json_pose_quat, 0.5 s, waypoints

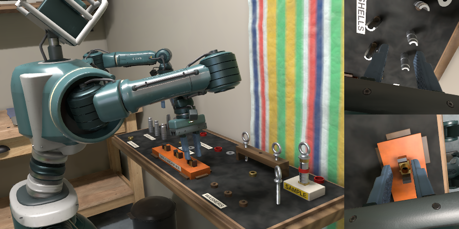R 376 -128 74, 0 -21 -98, -100 1 0, 30. L 515 288 144, 1 0 -100, 100 -1 1, 40. Base. Camera -151 -1025 484, 44 86 -25, 88 -48 -8
{"right": {"position": [0.376, -0.128, 0.074], "rotation": [0.072, 0.701, -0.706, 0.074], "gripper": 0.030}, "left": {"position": [0.515, 0.288, 0.144], "rotation": [0.001, 0.710, 0.704, 0.004], "gripper": 0.040}, "base": [0.000, 0.000, 0.000]}

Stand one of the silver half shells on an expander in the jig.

{"right": {"position": [0.453, -0.287, 0.172], "rotation": [0.031, 0.704, -0.709, 0.031]}, "left": {"position": [0.515, 0.286, 0.145]}}
